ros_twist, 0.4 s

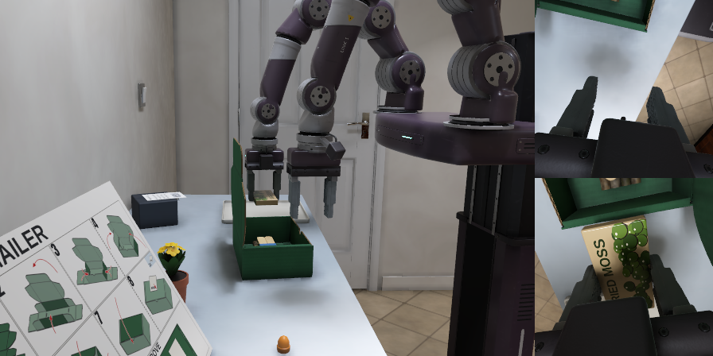R 431 -163 115, 0 -1 -100, 100 -1 0, 57. L 392 176 163, 1 0 -100, -100 0 -1, 58. Base. Camera 639 1087 413, -17 -97 -19, -99 17 1

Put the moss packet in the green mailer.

right_twist: {linear: {x: 0.015, y: 0.230, z: -0.005}, angular: {x: 0.00, y: 0.00, z: 0.00}}
right_gripper: {position: 0.052}
left_twist: {linear: {x: 0.000, y: 0.001, z: 0.000}, angular: {x: 0.00, y: 0.00, z: 0.00}}
left_gripper: {position: 0.058}
cmd_vel: {linear: {x: 0.000, y: 0.000}, angular: {z: 0.000}}
